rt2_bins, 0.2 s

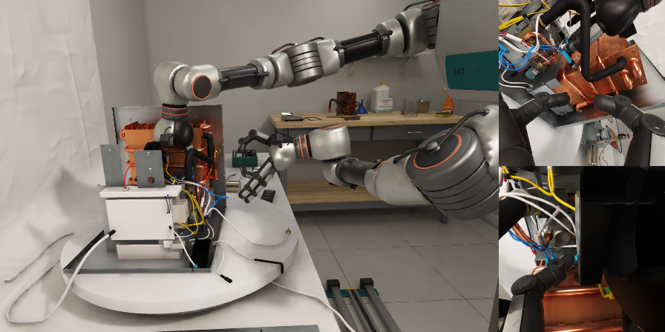R 776 -189 246, 11 -11 -99, 99 -4 12, 15, tips 0 -18 144, 23 79 144, 0 15 146, -23 79 144. L 613 -193 279, 94 -28 -20, 0 -59 81, 27, tips 0 23 129, 23 -102 130, 0 -22 131, -23 -102 129. Base. Camera 662 613 475, -9 -96 -26, -99 10 -3

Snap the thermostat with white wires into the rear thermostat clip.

0 128 130 128 132 127 128 220 128 128 128 128 128 128 128 129 128 128 128 128 128 128 128 128 128 128 200 128 128 128 128 128 128 128 128 128 128 128 128 128 128 128
